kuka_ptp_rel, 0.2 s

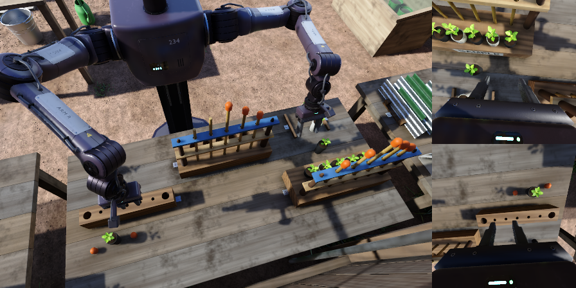R joints 122 29 -131 84 -69 29 -40, 560 -220 986, 0 0 -100, 0 -100 0, 36. L joints 120 100 -118 108 -73 -7 -82, 430 488 932, 34 0 -94, 0 -100 0, 64. Torso joints 710. Base. Camera 829 -13 1780, -46 13 -88, 26 97 1

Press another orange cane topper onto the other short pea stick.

R: PTP_REL {A1 -0.67, A2 2.24, A3 -0.88, A4 0.28, A5 1.48, A6 -1.94, A7 -1.37}
R: GRIP(42.2)
L: PTP_REL {A1 0.02, A2 0.00, A3 0.04, A4 0.09, A5 -0.07, A6 -0.04, A7 0.08}
